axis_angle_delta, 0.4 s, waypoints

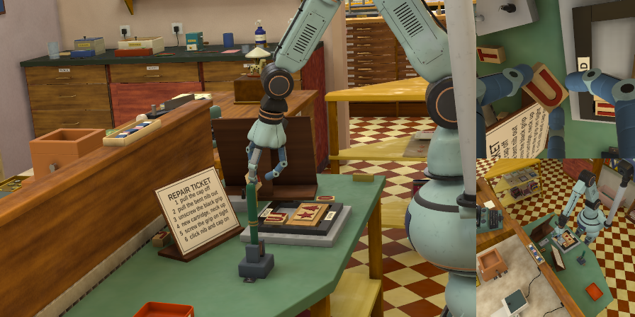R 445 39 125, 26 -6 -96, -76 61 -24, 42, tips 0 -33 147, 17 10 143, -29 18 146. Base. Camera -140 1678 650, 35 -90 -26, -94 -34 -8

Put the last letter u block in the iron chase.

position: -2.8 0.9 -1.2; rotation: -0.47 0.31 0.83 31.4; gripper: 2.7; thumb: 0.0 0.9 -0.3; index: 0.0 0.0 -0.1; middle: 0.8 -1.2 -0.4
